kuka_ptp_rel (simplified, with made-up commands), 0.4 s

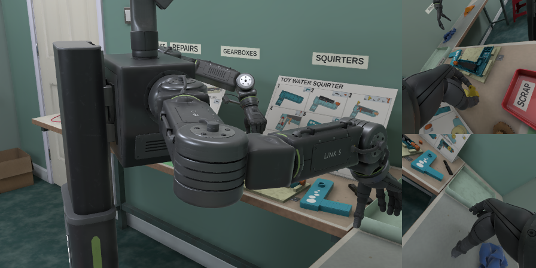R joints 93 109 -97 124 87 -50 0, 378 -427 938, 0 0 -100, 97 26 0, 81, tips 13 -10 103, 18 89 104, 3 90 105, -11 90 102, -24 88 86. L joints 96 60 -111 96 128 -58 -74, 477 229 888, 0 0 -100, 6 100 0, 13, tips 14 -22 104, 13 -58 105, 5 -37 53, -9 -36 47, -18 -35 43. Torso joints 679. Base. Camera -201 -975 1323, 36 89 -29, 93 -38 -1

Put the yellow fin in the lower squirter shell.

R: PTP_REL {A1 0.05, A2 0.06, A3 0.11, A4 0.06, A5 0.07, A6 -0.14, A7 -0.01}
L: PTP_REL {A1 -0.85, A2 -9.30, A3 1.01, A4 -4.48, A5 2.25, A6 -11.33, A7 -15.57}
L: GRIP(0.0)
